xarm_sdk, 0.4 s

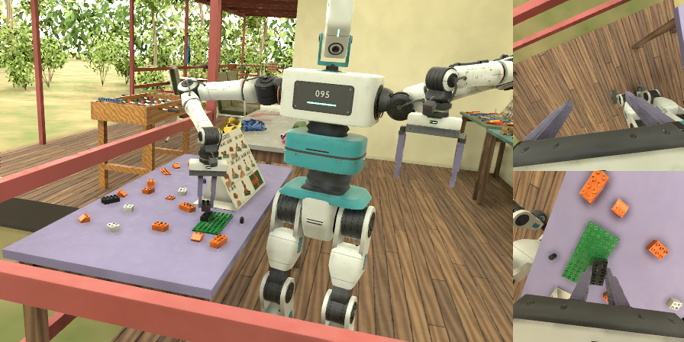R 265 -356 75, -10 -8 -99, 57 -82 1, 30. L 328 362 325, 0 0 -100, 0 -100 0, 128. Base. Camera 1544 430 618, -88 -41 -26, -44 90 7
right.set_servo_cartesian([265.1, -355.8, 75.2, 179.6, 7.0, 34.5])
right.set_gripper_position(202)
left.set_servo_cartesian([328.3, 362.0, 325.4, -180.0, 0.0, 0.0])
left.set_gripper_position(850)
base.move(0.0, 0.0, 0.0)

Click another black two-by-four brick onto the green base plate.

right.set_servo_cartesian([230.7, -301.6, 56.9, 180.0, 6.7, 13.2])
right.set_gripper_position(136)
left.set_servo_cartesian([328.4, 362.0, 325.2, -180.0, 0.0, 0.0])
